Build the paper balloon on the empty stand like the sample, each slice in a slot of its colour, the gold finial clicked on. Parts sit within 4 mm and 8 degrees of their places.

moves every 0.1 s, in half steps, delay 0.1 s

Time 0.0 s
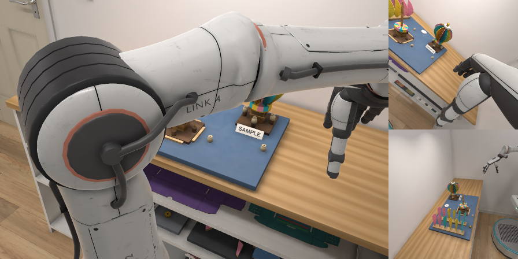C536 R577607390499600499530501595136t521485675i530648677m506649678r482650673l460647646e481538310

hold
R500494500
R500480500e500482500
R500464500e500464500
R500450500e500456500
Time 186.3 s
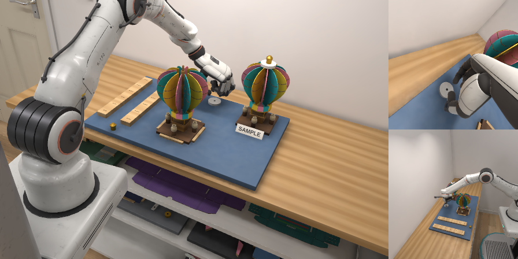C536 R530676547500600499599500488012t524541655i525588657m509562603r486557591l470555583e460561464

Rt500504500i501494500
Rt500504500i501495500
Rt500503500i501494500
Rt500503500i500494500
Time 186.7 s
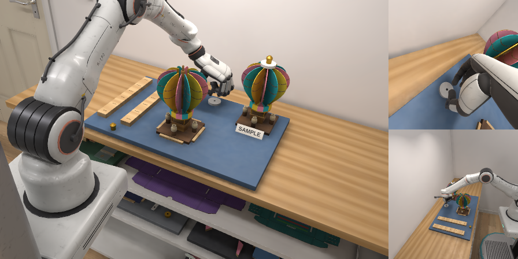C536 R530676547500600499599500488004t524547655i526583657m509562605r486557593l470555585e460561464

Rt500504500i500494500
Rt500504500i500495500
Rt500505499
Rt500499500i499507499
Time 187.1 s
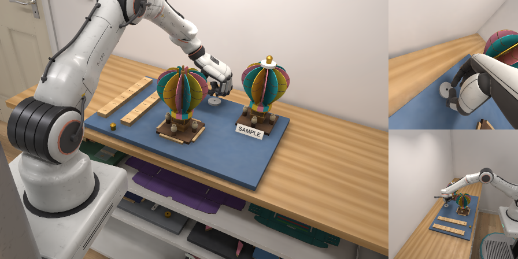C536 R530676547500600499599500488000t524551655i526576658m509562605r486557593l470555585e460561464

R500496498t500492500i498514499
Rt500486500i498518499
R498498499t499483500i498518500
R498502499t498484505i498515505
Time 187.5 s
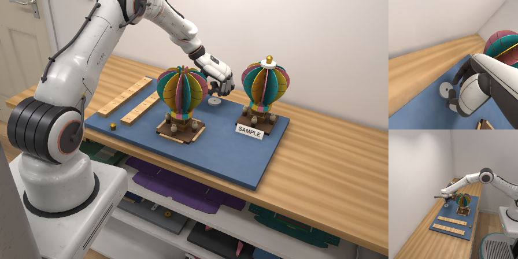C536 R530676547500600499599500488009t524545655i525588656m509562605r486557593l470555585e460561464

R500506498i498510505
R500508500
hold
hold
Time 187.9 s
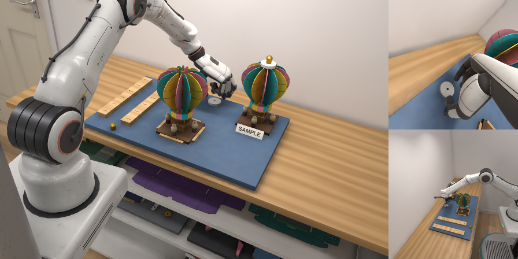C536 R530677548500600499599500488032t522529659i522604661m509562605r486557593l470555585e460561465

hold
hold
R502508501
R503516505
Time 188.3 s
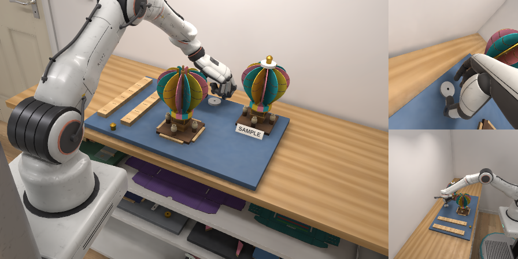C536 R530677548500600499599500488033t522529660i522604661m509562605r486557593l470555585e460562465

R503520503
R500516500
R500512498
R500508498
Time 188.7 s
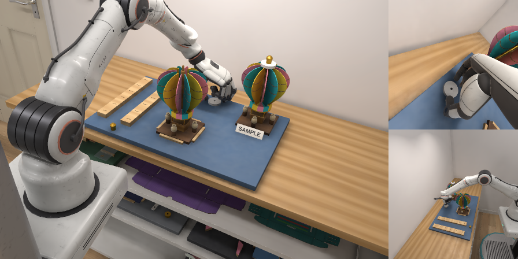C536 R530682549500600499599500488033t522529660i522604661m509562605r486557593l470555585e460565466

hold
hold
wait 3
R498498499
hold
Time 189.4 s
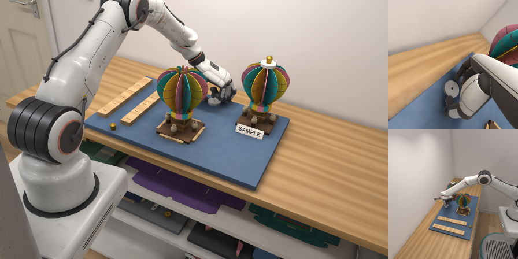C536 R530682549500600499599500488033t522529660i522604661m509562605r486557593l470555585e461565467

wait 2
R500500498t501505495i501495495
hold
R500502498t501504496i501496496
R500502498i500497499
